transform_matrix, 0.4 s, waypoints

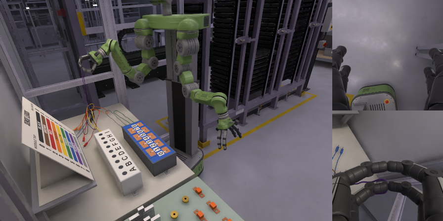R 579 -268 1246, 89 -19 -41, 25 -53 81, 0, tips 18 -6 131, 18 5 131, -18 7 132, -18 -6 131. L 237 601 855, 4 38 -93, 98 -18 -3, 126, tips 18 74 147, 18 -74 147, -18 -74 147, -18 74 147. Base. Camera 1140 932 1586, -65 -58 -49, -64 76 -6
right matrix: 0.372 0.253 0.893 0.579 0.826 -0.529 -0.194 -0.268 0.424 0.810 -0.406 1.246; gripper: 0.000; thumb: 0.018 -0.006 0.131; index: 0.018 0.005 0.131; middle: -0.018 0.007 0.132; ring: -0.018 -0.006 0.131
left matrix: 0.177 0.983 0.041 0.237 0.909 -0.179 0.377 0.601 0.378 -0.029 -0.925 0.855; gripper: 0.126; thumb: 0.018 0.074 0.147; index: 0.018 -0.074 0.147; middle: -0.018 -0.074 0.147; ring: -0.018 0.074 0.147
base: 0.000 0.000 0.000

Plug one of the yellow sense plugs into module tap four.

right matrix: 0.374 0.265 0.889 0.568 0.824 -0.534 -0.187 -0.259 0.425 0.802 -0.418 1.227; gripper: 0.001; thumb: 0.018 0.001 0.127; index: 0.018 -0.004 0.126; middle: -0.018 -0.002 0.127; ring: -0.018 0.003 0.126
left matrix: 0.458 0.842 0.286 0.411 0.696 -0.539 0.474 0.558 0.553 -0.018 -0.833 0.940
